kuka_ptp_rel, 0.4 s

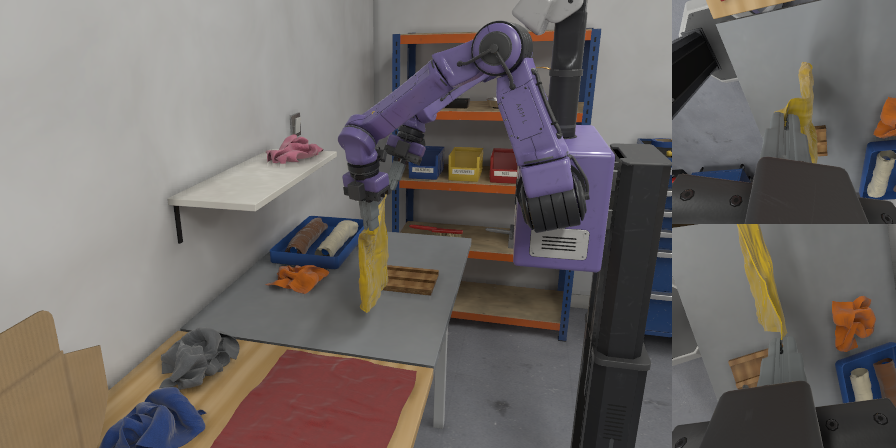R joints 163 38 32 127 -36 -49 -22, 443 -122 339, 30 29 -91, 95 -9 29, 1. L joints 164 -7 12 109 35 -66 89, 442 109 309, -7 -17 -98, 92 -39 0, 3. Torso joints 805. Base. Camera 148 1323 732, 28 -90 -32, -96 -29 -3

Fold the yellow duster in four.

R: PTP_REL {A1 -3.08, A2 -9.67, A3 11.54, A4 -8.57, A5 -1.41, A6 -17.87, A7 13.54}
R: GRIP(3.0)
L: PTP_REL {A1 -4.08, A2 -2.11, A3 3.76, A4 -2.18, A5 -6.50, A6 3.03, A7 -8.10}
L: GRIP(3.3)
